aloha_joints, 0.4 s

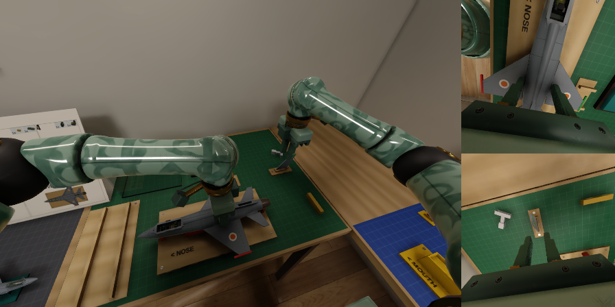R joints 73 51 -51 95 123 -135 -4, 533 -325 902, 0 1 -100, -100 0 0, 24. L joints 102 3 -98 101 118 -98 37, 400 -56 870, 0 -1 -100, 100 0 0, 55. Torso joints 247. Base. Camera 185 -23 1287, 70 -20 -68, -28 -96 0
[1.773, 0.060, -1.715, 1.755, 2.061, -1.709, 0.652, 0.50, 1.267, 0.883, -0.890, 1.664, 2.152, -2.350, -0.070, 0.22, 0.247, 0.000, 0.000, 0.000]

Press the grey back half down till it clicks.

[1.768, 0.062, -1.713, 1.733, 2.061, -1.712, 0.631, 0.50, 1.267, 0.882, -0.890, 1.662, 2.151, -2.350, -0.071, 0.22, 0.247, 0.000, 0.000, 0.000]
